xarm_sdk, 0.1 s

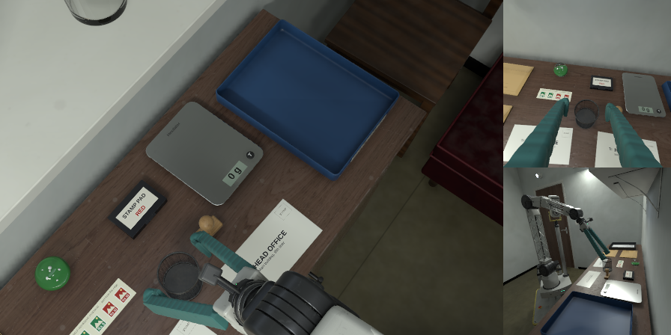R 556 486 145, 38 39 -84, 71 -71 0, 106. Camera 307 395 1220, 38 -5 -93, -13 -99 1
arm.set_servo_cartesian([555.6, 486.4, 145.0, -179.9, -32.9, 45.0])
arm.set_gripper_position(474)

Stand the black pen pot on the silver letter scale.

arm.set_servo_cartesian([557.2, 488.1, 137.8, -179.8, -32.8, 45.1])
